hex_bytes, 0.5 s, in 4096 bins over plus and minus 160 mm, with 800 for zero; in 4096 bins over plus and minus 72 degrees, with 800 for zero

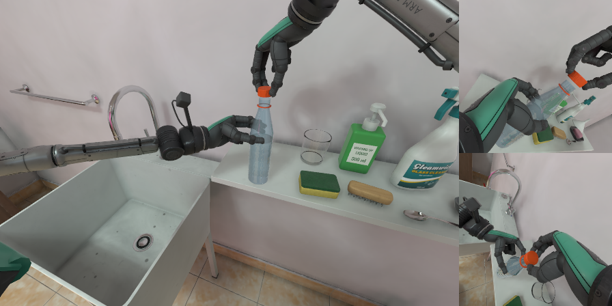R 83 130 427, 0 100 0, -45 0 89, 23, tips 16 30 124, 24 70 126, 6 66 124, -10 42 56, -22 42 51. L 73 245 431, 97 15 -20, -20 1 -98, 47, tips 17 -11 125, 23 -72 125, 6 -73 125, -10 -43 56, -22 -42 51. Camera 1406, -1 58 82, 100 2 0

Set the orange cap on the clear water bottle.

7E47E880D800800800E9B80080080080080080080080080080080080080080080080280480B8007F6802AA97F3800800800800800800800800800800800800800800
